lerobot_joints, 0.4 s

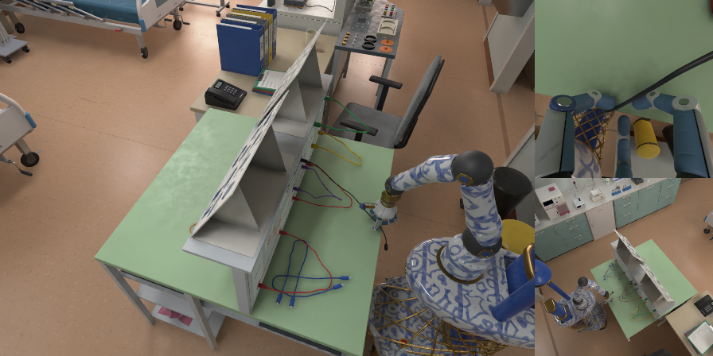R joints -11 22 -36 136 28 29 56, 355 -116 8, 0 0 -100, -25 -97 0, 26, tips 0 -21 133, 18 11 133, -18 11 132. Torso joints 467. Base. Camera 537 767 1185, 22 -62 -75, -94 -33 0
{"j1.pos": -11.1, "j2.pos": 22.5, "j3.pos": -36.3, "j4.pos": 135.5, "j5.pos": 28.2, "j6.pos": 28.8, "j7.pos": 56.2, "grip.pos": 19, "thumb_x.pos": 0.0, "thumb_y.pos": -21.2, "thumb_z.pos": 132.6, "index_x.pos": 18.3, "index_y.pos": 10.5, "index_z.pos": 132.6, "middle_x.pos": -18.3, "middle_y.pos": 10.8, "middle_z.pos": 132.3, "t1.pos": 467.1, "forward.pos": 0.0, "left.pos": 0.0, "turn_left.pos": 0.0}

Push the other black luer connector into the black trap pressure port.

{"j1.pos": -10.2, "j2.pos": 23.3, "j3.pos": -35.2, "j4.pos": 135.6, "j5.pos": 29.4, "j6.pos": 28.0, "j7.pos": 55.1, "grip.pos": 19, "thumb_x.pos": 0.0, "thumb_y.pos": -21.5, "thumb_z.pos": 132.8, "index_x.pos": 18.4, "index_y.pos": 10.7, "index_z.pos": 132.7, "middle_x.pos": -18.6, "middle_y.pos": 10.7, "middle_z.pos": 132.3, "t1.pos": 467.1, "forward.pos": 0.2, "left.pos": 0.0, "turn_left.pos": 0.0}
